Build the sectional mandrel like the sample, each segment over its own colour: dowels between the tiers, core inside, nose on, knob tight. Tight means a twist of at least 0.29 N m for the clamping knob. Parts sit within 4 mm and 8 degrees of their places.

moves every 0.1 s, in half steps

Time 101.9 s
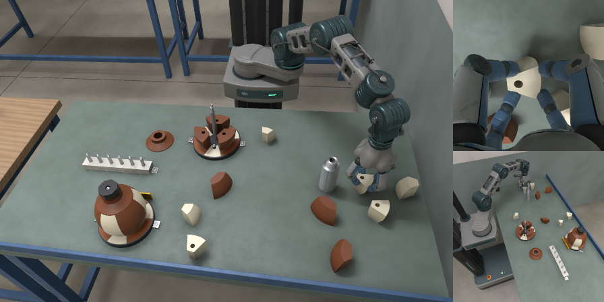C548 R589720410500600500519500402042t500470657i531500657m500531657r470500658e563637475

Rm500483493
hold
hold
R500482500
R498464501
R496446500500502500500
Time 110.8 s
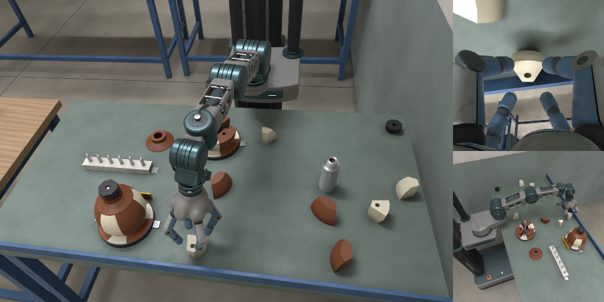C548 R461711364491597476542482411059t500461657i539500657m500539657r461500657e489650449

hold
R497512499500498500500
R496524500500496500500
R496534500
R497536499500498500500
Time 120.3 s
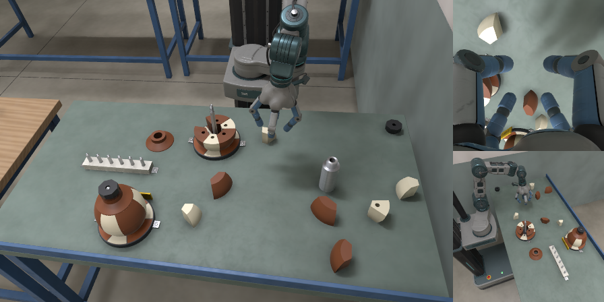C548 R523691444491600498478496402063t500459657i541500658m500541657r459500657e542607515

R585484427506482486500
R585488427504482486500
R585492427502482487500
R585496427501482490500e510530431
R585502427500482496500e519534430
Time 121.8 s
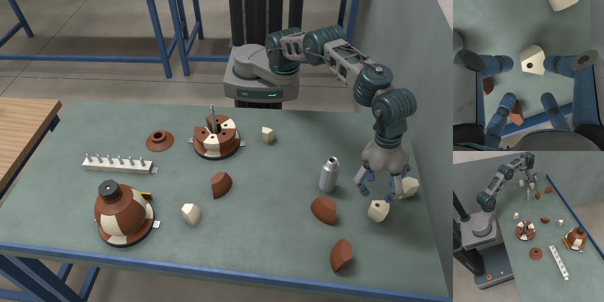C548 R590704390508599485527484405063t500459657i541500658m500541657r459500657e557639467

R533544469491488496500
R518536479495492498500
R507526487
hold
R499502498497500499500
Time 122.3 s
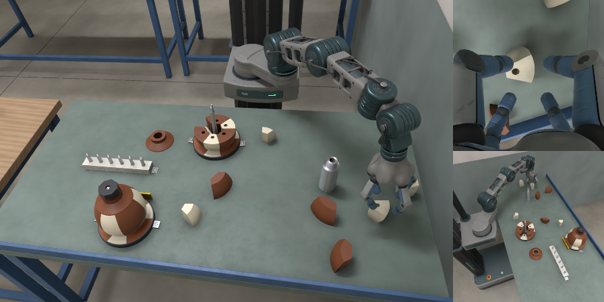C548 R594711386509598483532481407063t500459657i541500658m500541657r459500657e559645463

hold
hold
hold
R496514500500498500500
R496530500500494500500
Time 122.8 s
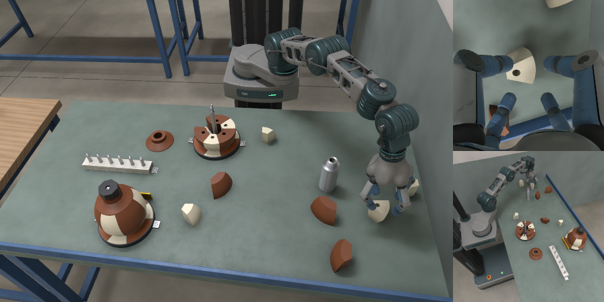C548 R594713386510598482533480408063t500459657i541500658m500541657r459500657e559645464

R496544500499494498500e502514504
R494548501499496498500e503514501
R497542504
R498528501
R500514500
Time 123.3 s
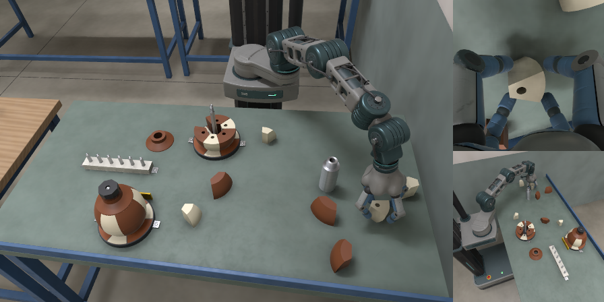C548 R593723386511598482535479409063t500459657i541500658m500541657r459500657e559648464

R500504500
hold
Rt500505500i495500500m500495500r504500500
hold
R500500500500498500500i495500500r504500500
Rt500505500i495500500m500495500r504500500
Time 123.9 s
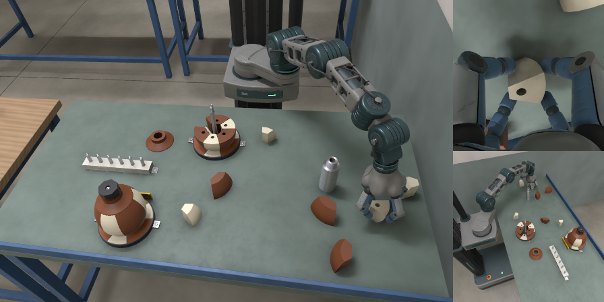C548 R593723386511598482535479409054t500464657i536500658m500536657r463500657e559648464

Ri495500500m500495500r504500500
Rt500505500i495500500m500495500r504500500
Rt500500501i495500500m500495500r504500500
Rt500499500i494500500m500495500r504500500
Ri499500500m500501500r504500501
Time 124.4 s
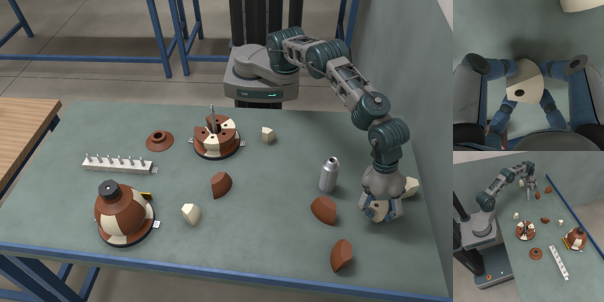C548 R593723386511598482536479409046t500466658i530500658m500531658r468500657e559648464

Rt500506498i493500497m500494497r506500498
Rt500511497i487500494m500487495r512500495
Rt500514495i481500491m500481492r518500492
Rm500483493r518500492
Ri484500493
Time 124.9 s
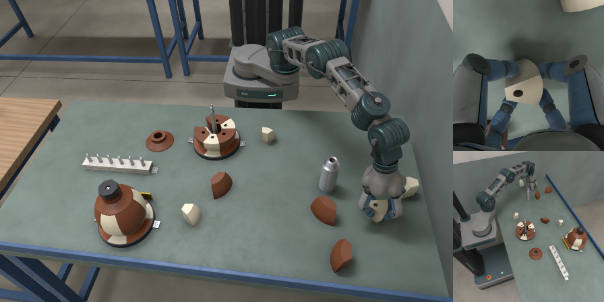C548 R593723386511598482536479409040t500469657i528500656m500528656r469500657e559648464

Rm500486494
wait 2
R500488504501498502500
R500474509502494504500
R501464527509484509500
R499460548515474515500
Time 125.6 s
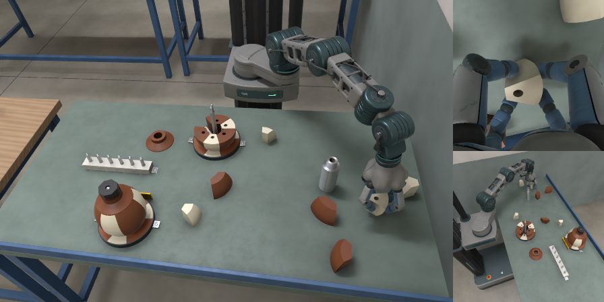C548 R593718390508599487544485411040t500469657i528500656m500528656r469500657e560646465

R498466572520464516500
R499474591519458515500
R497492592509458504500
R495508587497462490500
R494522581491466482500e483432577
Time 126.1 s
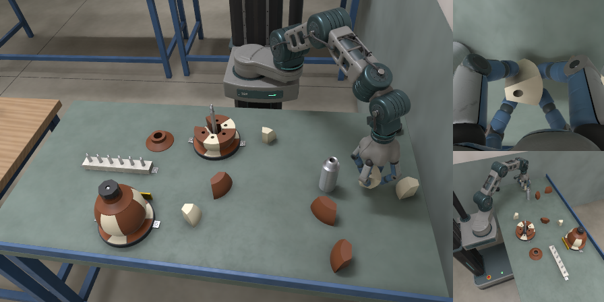C548 R592716412508600495573491432040t500469657i528500656m500528656r469500657e561632477

R494530569489468479500e481454567
R497534549491476482500t500513495i485499494m499486494r518499492e484474543
R498530526495486491500i485499494m499486494r518499492
R498522508499494498500i485499494m498486494r518499492
Ri485499494m498486494r518499492
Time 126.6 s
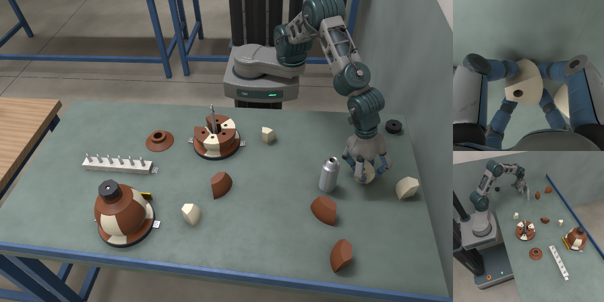C548 R592723421519598491581479445040t500469657i528500656m500528656r469500657e558625486

Ri485499494m498486494r518499492
R498498501i485499494m498486494r518499492
Ri485499494m498486494r518499492
R500500500t500506498i492499498m499493498r509499497
Rt500501500i499500500m500499500r499500500
R500500500t500498500i502500500m500502500r498500500
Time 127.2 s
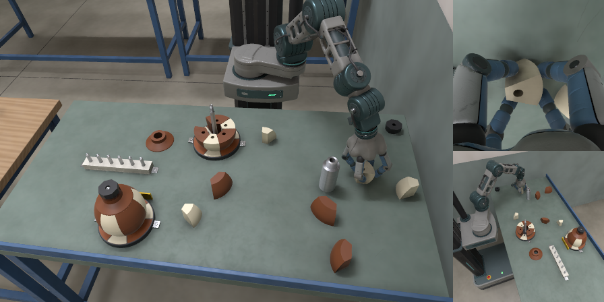C548 R592723421519598491581480445042t500468657i529500657m500529657r468500657e558625486

Rt500497500i503500500m500503500r497500500
R500498500
hold
R500490500i503500500m500502500
R500476500i503500500m500503500
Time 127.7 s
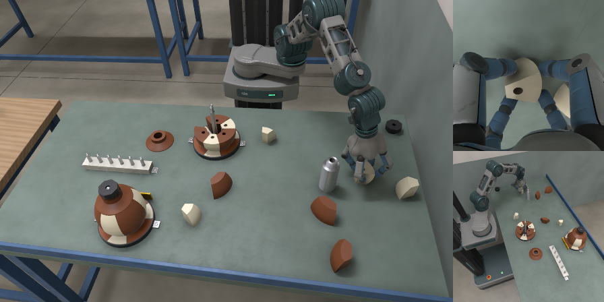C548 R592722421519598491581480445048t500465657i532500657m500532657r465500657e558625487

R500462500500502500500i503500500m500504500r499500500
R500454500503508501500t500499500i502500500
R500458500506522503500t500496500i505500500m500505500r496500500
R502474499511540508500
R503488501515554510500
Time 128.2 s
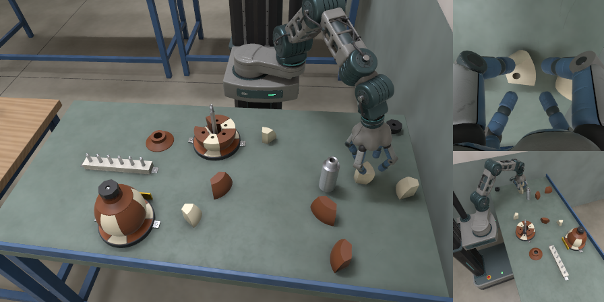C548 R592713421513599493568486428057t500462657i538500657m500538657r462500657e558623489

R502496499515560515500
R502496499513560516500
R504498500510560515500
R504498500507560510500
R502498499503560505500
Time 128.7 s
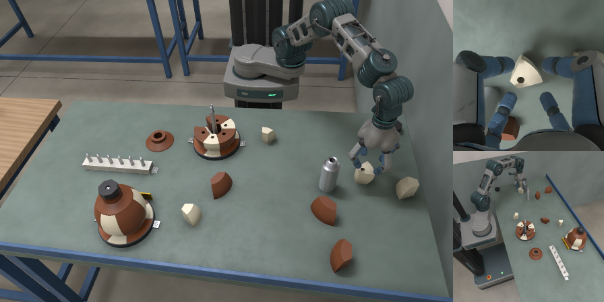C548 R592712421500600500519500402058t500461657i539500657m500538657r461500657e564627485

R498500501501560502500
R501500502500560500500e506510506
R502500499500560500500
R503502501500558500500
R500502500500552500500
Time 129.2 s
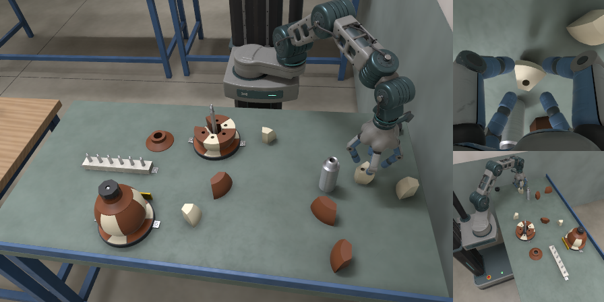C548 R593712421500600500464500407058t500461657i539500657m500538657r461500657e565629486

R500502500500542500500
R500502500500532500500
R500504500500522500500
R500502500500514500500
hold
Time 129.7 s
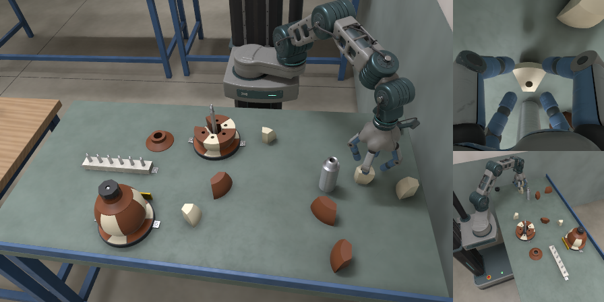C548 R593713421500600500444500417058t500461657i539500657m500538657r461500657e565630485

hold
R495516498499502498500
R492530498
R492534498500502500500
R497526499
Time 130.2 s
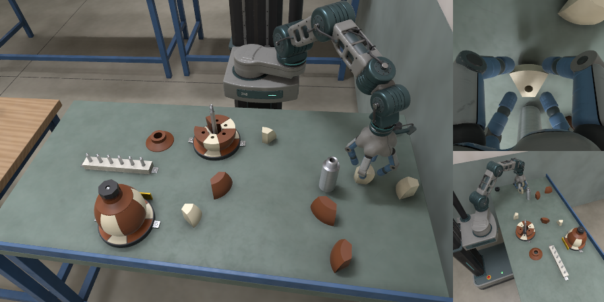C548 R592718421500600500442500418058t500461657i539500657m500538657r461500657e565631485

R500514500
hold
hold
R498500501t500505500i496500500m500497500r505500500
hold
R500500500t500505500i496500500m500497500
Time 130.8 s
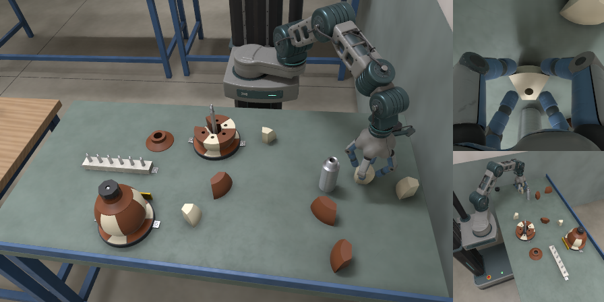C548 R592720421500600500442500418052t500465657i535500657m500536657r465500657e565631484

Rt500505500i496500500m500497500r505500500
Rt500505500i496500500m500497500r505500500
Rt500505500i496500500m500497500
Rt500499500i496500500m500497501r505500500
Rt500499500i496500501m500501501r499500500
Rt500504499i497500499m500497499r504500499
Rt500509497i490500496m500490496r511500495
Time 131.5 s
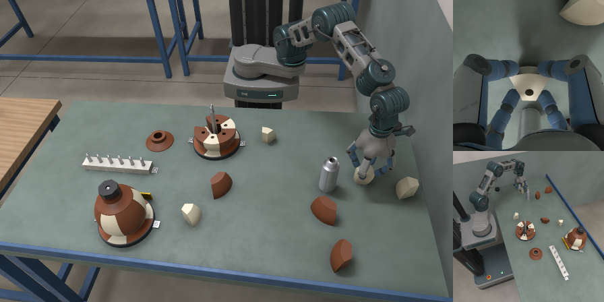C548 R592720421500600500442500418046t500469658i531500658m500534658r469500658e565631484

Rt500513495i484500492m500483493r519500492
Rt500512495i483500492m500482493r519500492
Ri484500493
Ri485500494m500482493r519500492
hold
hold
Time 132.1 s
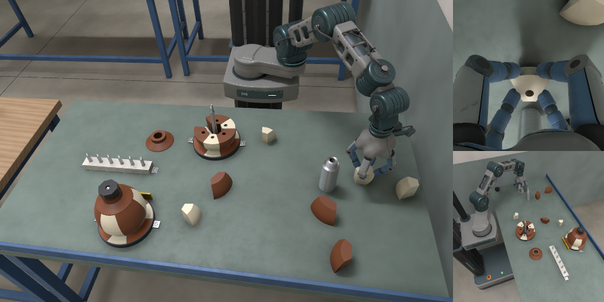C548 R592720421500600500442500418042t500472656i528500656m500533657r470500657e565631484

R496488502500498500500
R492474507500494500500
R479462520500484500500
R467454531500470500500
R450446545500460500500
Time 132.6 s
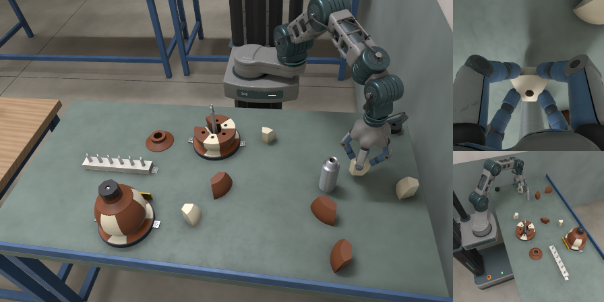C548 R586711426500600500456500410042t500472656i528500656m500533657r470500657e562625489

R436442555500456500500e468448567
R426440560500454500500
R422442562501454502500
R417446561501454502500i486501494r519501492
R412448561503454501500
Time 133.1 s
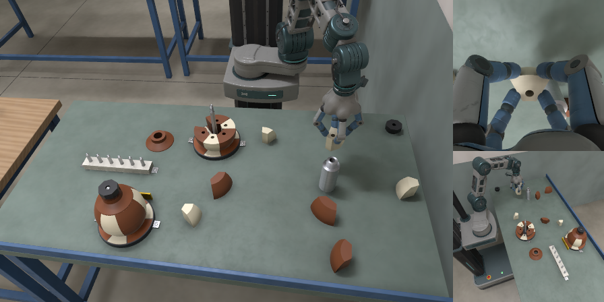C548 R566696442501600499497499400042t500472656i528500656m500533657r470500657e553612509

R411452562503454501500i486501494r519501492
R407456559502454504500i486501494r519501492
R406458557502454504500i486501494r519501492
R403460557503454501500i486502494r519502492
R400466554503454501500i486502495r519502492
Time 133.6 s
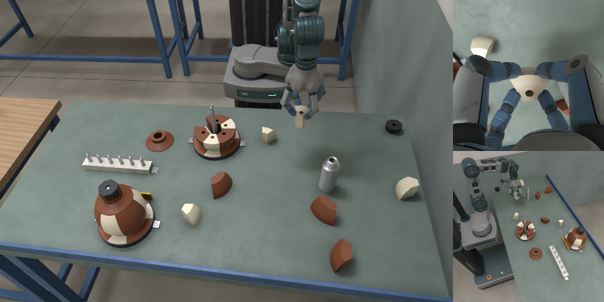C548 R541685458501600499539499408042t500472656i528500656m500533657r470500657e545605527

R397470553501454502500i486502495r519502492
R398474551501452502500i486502495r519502492
R395478550502452504500i486502494r519502492
R391482547504454503500i486502494m499482493r519502492
R390486545503454501500i486502494m499482493r519502492
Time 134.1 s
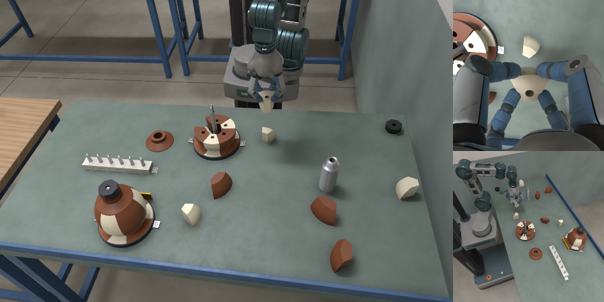C548 R514679471501600500575499433042t500472656i528500656m500533657r470500657e546606535

R391492543501452502500i486502494m499482493r519502492
R389496539501452502500i486502494m499482493r519502492
R387502536501452502500i486502494r519502491
R384510533501452502500i486502494r519502491e462490450
R385520530501454502500i486502494r519502491
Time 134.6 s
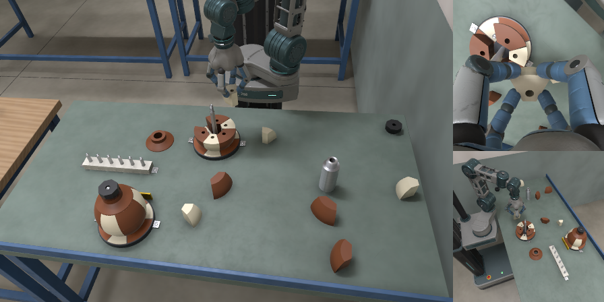C548 R485680481502600500596498472042t500472656i528500656m500533657r471500657e542605525

R390530528502454504500i486503494m499482493r519503492
R390542516502454504500i486503495m499482493r519503492
R396556509501456502500i486503495m499482493r519503492
R416570500499466503500i486503495m499482493r519503492
R438582490499478503500i486503494m499482493r519503492
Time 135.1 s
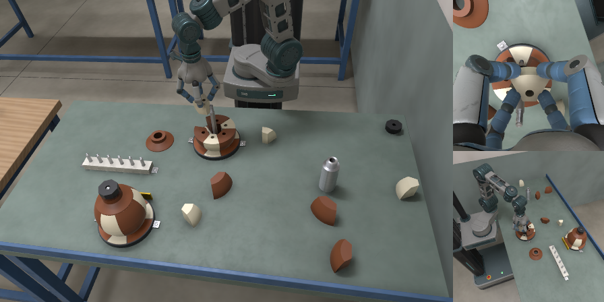C548 R459695484501600500600499509042t500472656i528500657m500533657r471500657e523606513

R471580484i486503494m499482493r519503492
R495568482i486503494m499481493r519503492
R508550485499500503500i486503494m499481492r519503491
R509534488i486503494m499481492r519503491
R505518493i486503494m499481492r519503491
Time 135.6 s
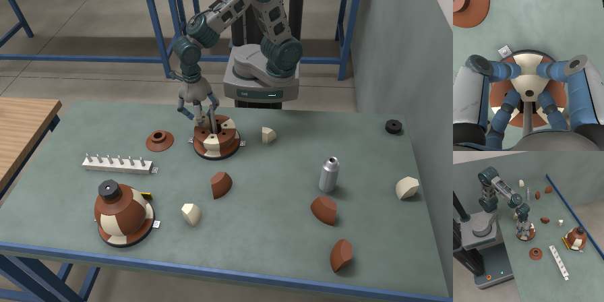C548 R459709480500600501599500512041t500472656i528500657m500533657r471500657e515608509

Rt500510496i486503494m499481492r519503491
Ri486503494m499481492r519503492
Ri486503494m499481492r519503492
R500500500i486503494m499481492r519503492
R501504497500498500500i486503494m499481492r519503491
R503506496502496499500i487503494m499481492r519503491
R503508494i487503494m499481492r519503491
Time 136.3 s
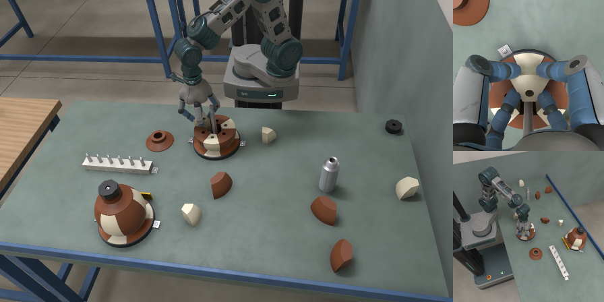C548 R459710480500600501599500513041t500472656i528500657m500533657r471500657e514609508

R503508494503498501500i487503494m499481492r519503491
R503508496i487503495m499481493r519503492
R502508499i487504495m499481493r519503492
R500508500i487504495m499481493r519503492
R500506500i487504495m499481492r519504492
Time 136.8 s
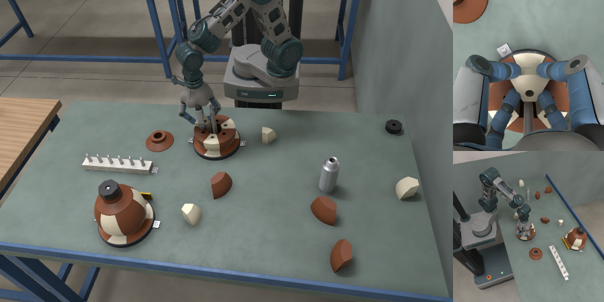C548 R460712479500600502599500514042t500472656i528500656m500533657r471500657e513609507

R500504500i487504494m499481492r519504492
Ri487504494m499482492r519504492
R500500500i487504495m499482493r519504493
Ri487504495m499482493r519504492
Ri487504495m499481492r519504492
Ri487504495m499481493r519504492
Ri487504495m499482493r519504492
Ri487504495m499482493r519504492
Rt500505499i493502498m500491497r510502497
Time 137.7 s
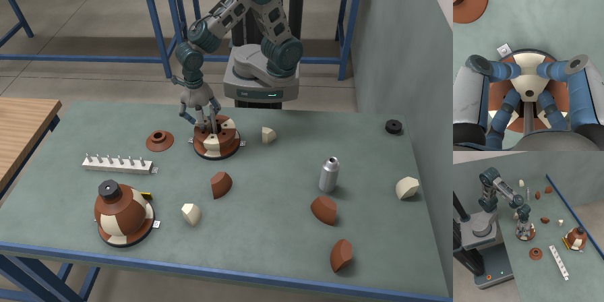C548 R460712479500600502599500514042t500472656i528500656m500533657r471500657e513609507

R500502500t500499500i501500500m500499500r500500499
Rt500498500i502500500m500502500r498500500
Rt500496500i504500500m500504500r496500500
hold
hold
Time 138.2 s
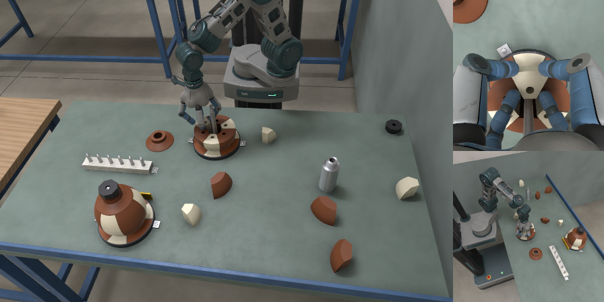C548 R460712479500600502599500514049t500468657i532500657m500536657r469500656e513609507

R500502500r497500501
Rr497500501
Rr496500501
R500494500
R500482500r495500501
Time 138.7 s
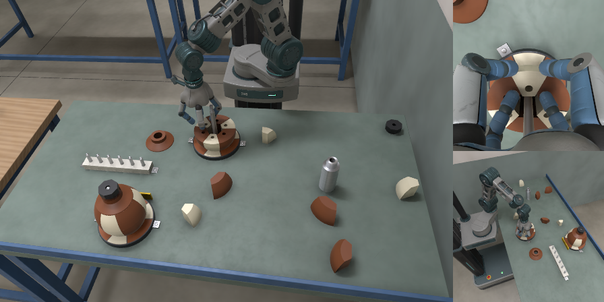C548 R460712479500600502599500514051t500468657i533500657m500537657r466500657e514609507

R485474501t500498500i501500500m500498500r498500501
R463470504i502500500
R441470496499510498500t500497500
R426468476499524498500t500500501i500500501m500500501r501500500
R419472455500536500500t500511501i489500501m500489501r513500500
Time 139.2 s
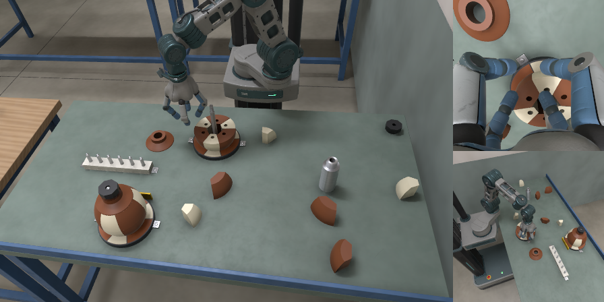C548 R446703476501600502600499502051t500466657i534500657m500536657r465500658e508610505

R418478440500546500500
R418488433498552501500t500506500i489500500m500488500r511500500
R416498429498556501500t500504499
R420510427498556501500t500504498i496500498m500496498r504500498
R423518425498558501500t500509497i491500496m500492496r509500496
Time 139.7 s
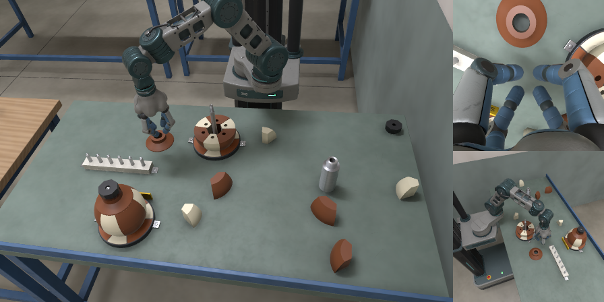C548 R425702458501600502589500454025t500478657i521500657m500522657r478500657e487617492

R430524429498556501500t500502499i496500498m500496498r504500498
R437530434496552502500t500503499i492500497m500492497r508500497
R448532446496546502500t500497502i505500502m500503502r496500502
R462530459497538504500t500497502
R473524471499528503500i506500503e476528481
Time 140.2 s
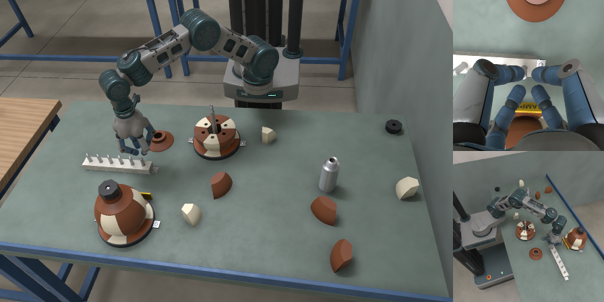C548 R411710443501600501562500422022t500479657i520500657m500520656r480500657e470628482

R486518483498520501500e488522491
R493510492498510501500
R496504497498504501500
R499500498
hold
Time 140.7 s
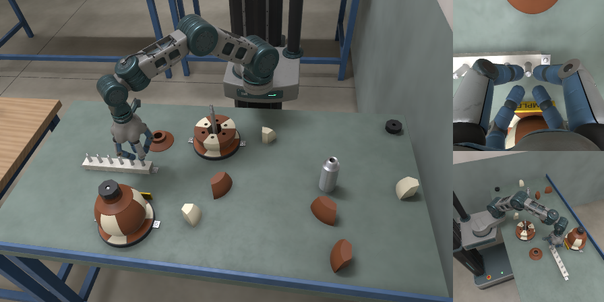C548 R409711441500600500556500417024t500478658i522500658m500521657r479500657e468631480

hold
hold
R499510503
R499520503
R499526503
R501528502t500505500i494500500m500496501r504500501
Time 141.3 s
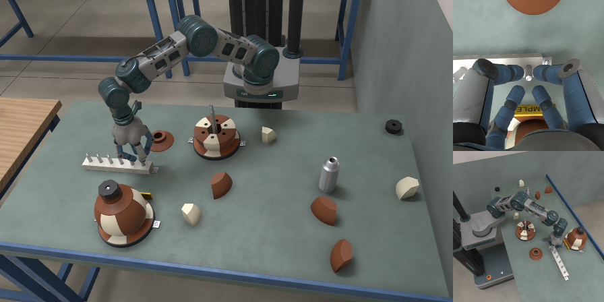C548 R409715442500600500556500417024t500478658i522500658m500521657r479500657e467632480

R501524502
R500516500t500506500i494500500m500495500r505500500
Rt500506500i494500500m500494500r506500500
Rt500506500i494500500m500494500r506500500
Rt500506500i494500500m500495500r506500500
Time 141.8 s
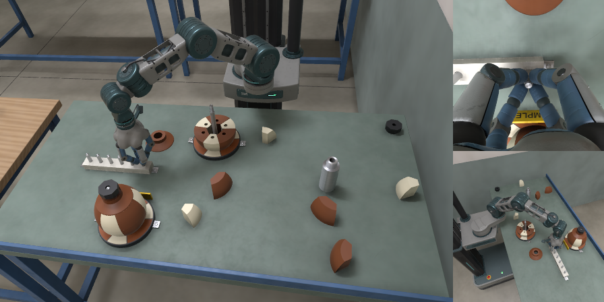C548 R409719442500600500556500417010t500486658i514500658m500515658r485500658e467633480

Rt500502498i497500498m500497498r503500498
Rt500505496i491500494m500491494r509500494
Rt500509494i485500491m500485491r514500491
Rt500510495i484500491m500484491r516500491
Rm500485492r515500492
